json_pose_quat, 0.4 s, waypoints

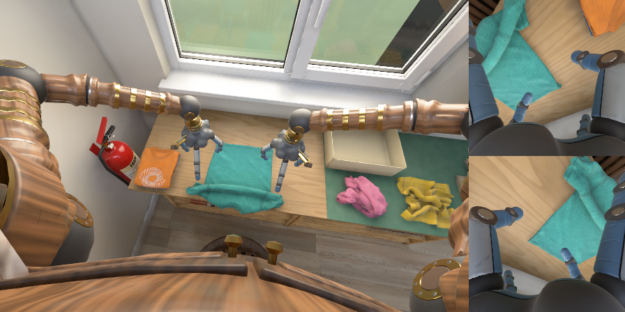R 550 -126 977, -1 5 -100, 5 100 5, 116, tips 0 -74 179, 145 0 159, 0 62 179, -146 0 158. L 551 226 977, 0 -5 -100, -10 99 -5, 119, tips 0 75 179, 146 0 157, 0 -63 179, -146 0 158. Base. Camera 102 11 1810, 46 7 -88, 15 -99 0
{"right": {"position": [0.550, -0.126, 0.977], "rotation": [0.005, -0.025, -0.999, -0.024], "gripper": 0.116, "thumb": [0.000, -0.074, 0.179], "index": [0.145, 0.000, 0.159], "middle": [0.000, 0.062, 0.179], "ring": [-0.146, 0.000, 0.158]}, "left": {"position": [0.551, 0.226, 0.977], "rotation": [0.002, 0.048, -0.999, 0.023], "gripper": 0.119, "thumb": [0.000, 0.075, 0.179], "index": [0.146, 0.000, 0.157], "middle": [0.000, -0.063, 0.179], "ring": [-0.146, 0.000, 0.158]}, "base": [0.000, 0.000, 0.000]}

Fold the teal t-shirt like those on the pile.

{"right": {"position": [0.580, -0.118, 0.981], "rotation": [0.005, -0.039, -0.999, -0.037], "gripper": 0.081, "thumb": [0.000, -0.056, 0.179], "index": [0.145, 0.000, 0.158], "middle": [0.000, 0.042, 0.179], "ring": [-0.145, 0.000, 0.158]}, "left": {"position": [0.581, 0.215, 0.980], "rotation": [0.000, 0.049, -0.999, 0.023], "gripper": 0.084, "thumb": [0.000, 0.057, 0.179], "index": [0.146, 0.000, 0.158], "middle": [0.000, -0.044, 0.179], "ring": [-0.146, 0.000, 0.157]}}
